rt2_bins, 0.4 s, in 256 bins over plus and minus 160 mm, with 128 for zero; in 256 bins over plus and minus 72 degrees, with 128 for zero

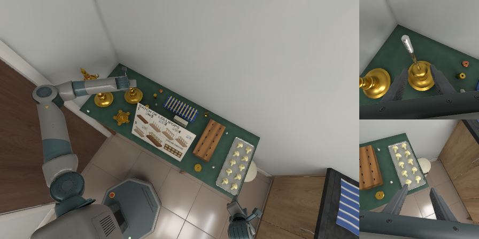R 687 -203 341, 49 2 -87, 4 -100 0, 60. L 491 761 191, 19 46 -87, 93 -37 0, 60. Base. Camera 414 88 1227, 24 25 -94, 87 -49 9

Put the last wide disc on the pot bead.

0 128 128 128 128 128 128 135 122 104 172 128 128 124 113 128 128 128
